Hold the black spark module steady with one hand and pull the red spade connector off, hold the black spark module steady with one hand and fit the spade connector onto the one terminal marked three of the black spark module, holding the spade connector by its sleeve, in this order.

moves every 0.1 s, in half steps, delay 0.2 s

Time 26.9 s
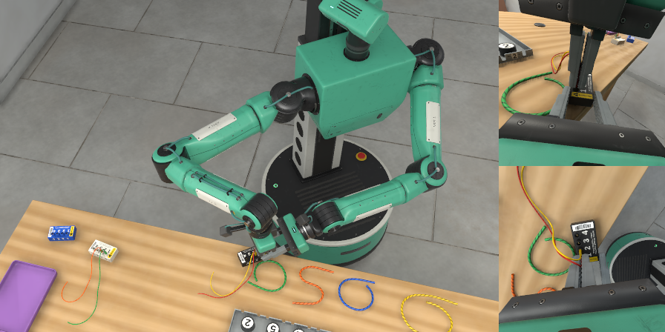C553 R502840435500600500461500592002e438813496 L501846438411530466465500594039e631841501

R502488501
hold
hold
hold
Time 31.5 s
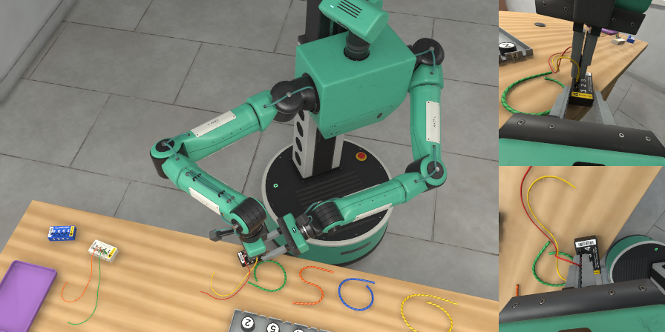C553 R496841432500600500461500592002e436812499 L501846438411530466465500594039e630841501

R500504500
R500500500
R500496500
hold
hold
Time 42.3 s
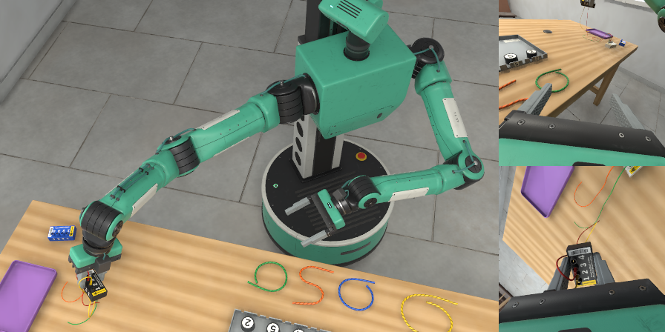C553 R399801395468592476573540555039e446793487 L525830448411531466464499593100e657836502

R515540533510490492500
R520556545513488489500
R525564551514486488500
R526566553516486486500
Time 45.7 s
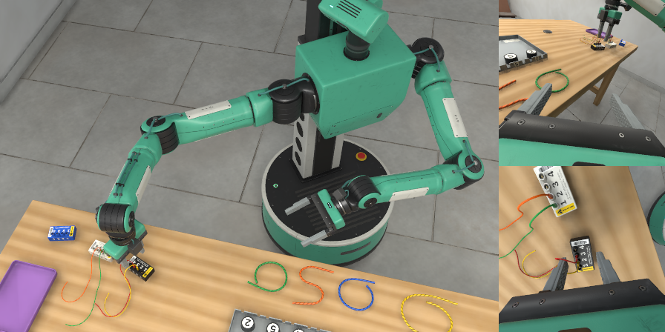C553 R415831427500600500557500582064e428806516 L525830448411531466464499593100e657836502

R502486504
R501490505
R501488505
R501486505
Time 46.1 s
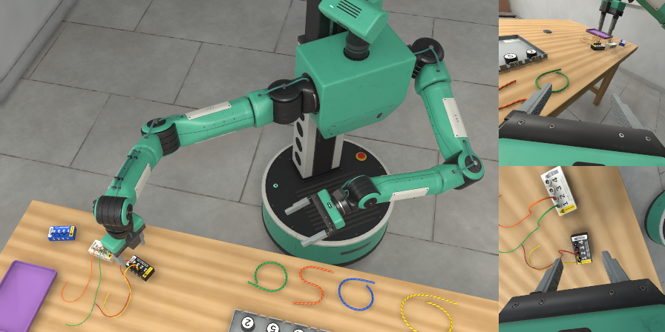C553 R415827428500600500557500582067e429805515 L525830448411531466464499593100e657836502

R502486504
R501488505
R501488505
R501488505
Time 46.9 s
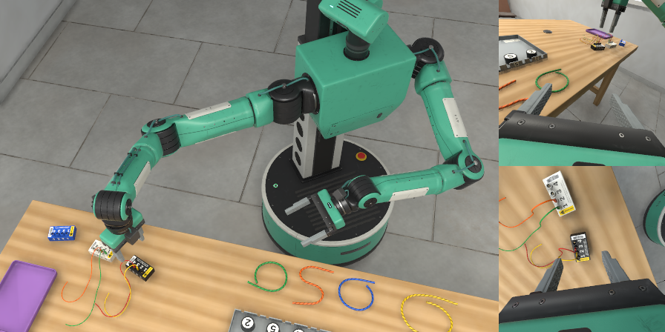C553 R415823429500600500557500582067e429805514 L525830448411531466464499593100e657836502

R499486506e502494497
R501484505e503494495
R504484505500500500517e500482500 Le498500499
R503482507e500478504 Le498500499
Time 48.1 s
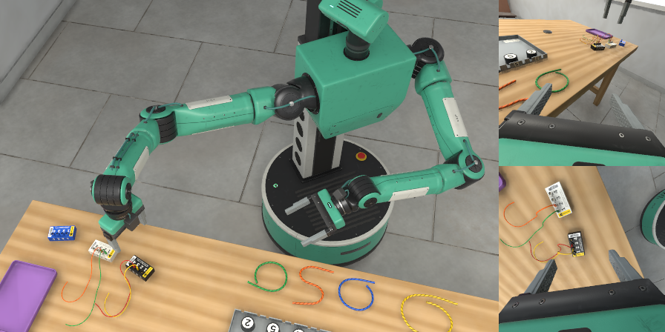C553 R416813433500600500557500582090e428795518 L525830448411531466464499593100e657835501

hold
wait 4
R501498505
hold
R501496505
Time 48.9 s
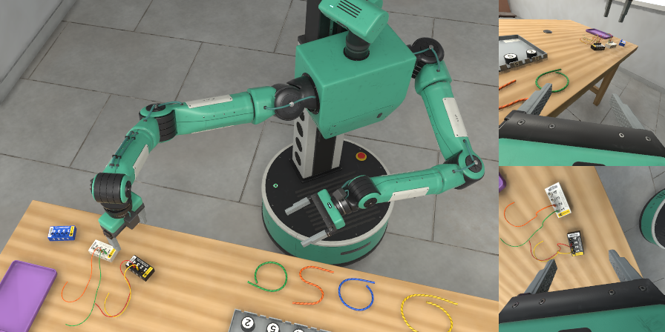C553 R416812433500600500557500582090e428793518 L525830448411531466464499593100e657835501

hold
hold
hold
hold
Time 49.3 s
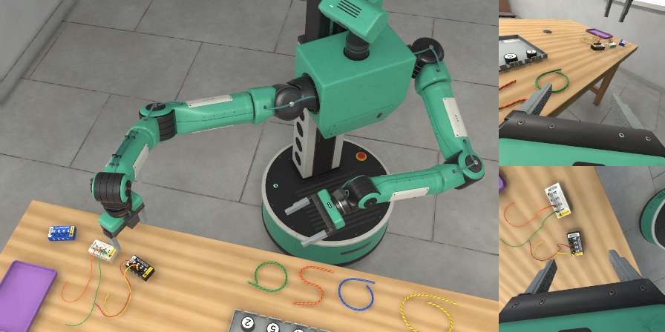C553 R416811433500600500557500582090e428793519 L525830448411531466464499593100e657835501

hold
hold
hold
hold
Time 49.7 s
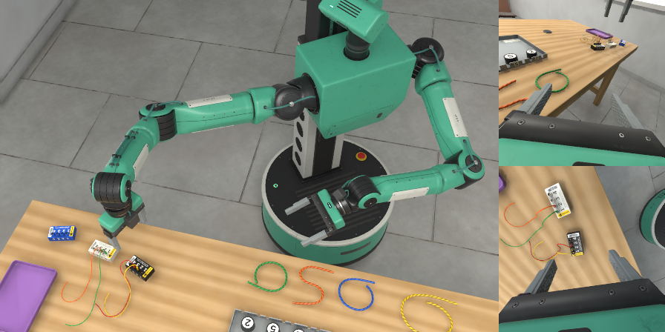C553 R416811433500600500557500582090e428793519 L525830448411531466464499593100e657835501

hold
hold
hold
hold
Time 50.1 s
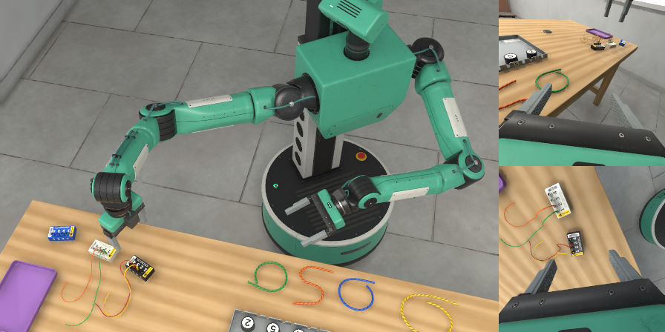C553 R416811433500600500557500582090e428793519 L525830448411531466464499593100e657835501

done
